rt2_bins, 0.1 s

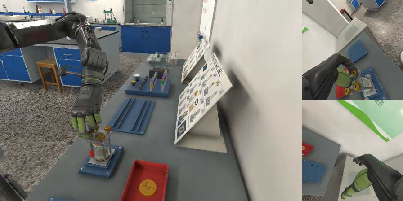R 501 -148 423, 0 0 -100, 100 0 0, 96, tips 15 -12 123, 21 106 124, 4 106 125, -13 107 122, -28 104 102. L 445 234 133, 13 -4 -99, -33 94 -8, 11, tips 16 -33 124, 23 -59 125, 6 -58 125, -10 -43 56, -22 -42 51. Base. Camera 787 -55 467, -38 79 -48, 90 44 1

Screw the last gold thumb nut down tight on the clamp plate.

0 128 128 128 128 128 128 0 128 128 128 128 128 128 128 128 128 128 128 128 128 128 128 128 128 128 129 127 91 255 128 128 128 128 128 128 128 128 128 128 128 128 128 128 128 128 128 128
